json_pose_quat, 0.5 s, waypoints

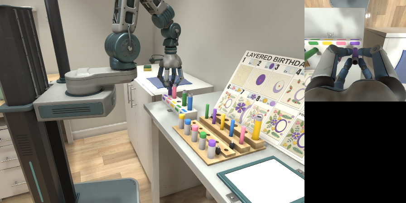R 445 145 92, 0 0 -100, 52 86 0, 26, tips 0 -23 156, 23 0 157, 0 22 157, -22 0 157. Base. Camera 255 -813 406, 9 92 -38, 99 -11 -3
{"arm": {"position": [0.445, 0.145, 0.092], "rotation": [0.001, 0.268, 0.964, -0.001], "gripper": 0.026, "thumb": [0.000, -0.023, 0.156], "index": [0.023, 0.000, 0.157], "middle": [0.000, 0.022, 0.157], "ring": [-0.022, 0.000, 0.157]}, "base": [0.000, 0.000, 0.000]}

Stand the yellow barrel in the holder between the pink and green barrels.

{"arm": {"position": [0.446, 0.145, 0.114], "rotation": [0.001, 0.267, 0.964, -0.001], "gripper": 0.028, "thumb": [0.000, -0.024, 0.157], "index": [0.024, 0.000, 0.158], "middle": [0.000, 0.024, 0.157], "ring": [-0.024, 0.000, 0.157]}}
